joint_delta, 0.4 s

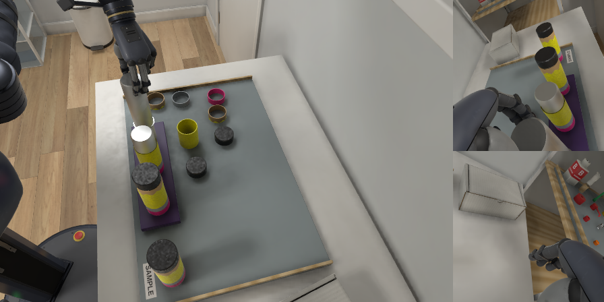R joints 90 57 -68 130 69 -95 68, 465 -197 253, 0 0 -100, 100 0 0, 96, tips 15 -12 123, 21 106 124, 4 106 125, -13 107 122, -28 104 102. L joints 75 123 -62 125 134 -72 -34, 271 398 254, -11 -12 -99, -76 64 0, 48, tips 16 -15 124, 24 -78 125, 6 -78 125, -10 -43 56, -22 -41 51. Torso joints 624. Base. Camera 604 -95 772, -11 56 -83, 98 22 2

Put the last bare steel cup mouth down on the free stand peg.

L494513382529453592440485t500486498i499507499m500507499r500501501l501500500 B500500500
